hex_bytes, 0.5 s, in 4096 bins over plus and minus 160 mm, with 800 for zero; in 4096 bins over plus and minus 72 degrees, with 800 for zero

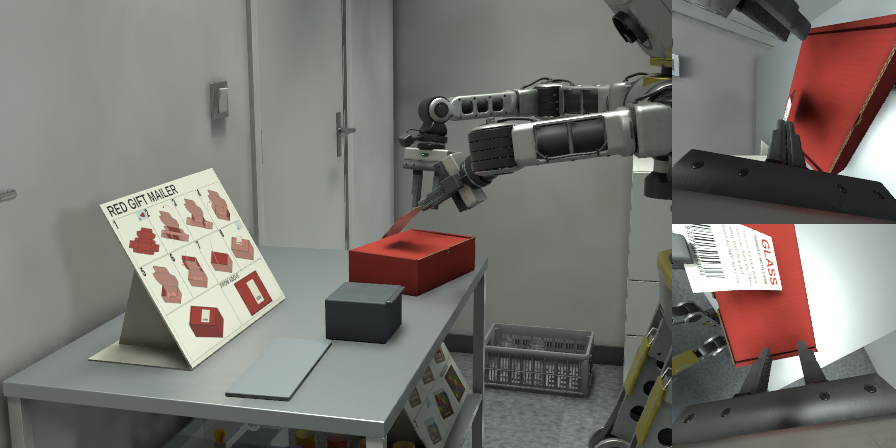R 194 388 2101, -12 98 -17, -82 0 57, 36. L 182 363 1957, -68 55 48, 45 84 -32, 0. Base. Camera 1355, 0 20 98, 100 2 0

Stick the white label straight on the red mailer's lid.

7FE800804800800800AB9A137F391684680B800FF6800800800
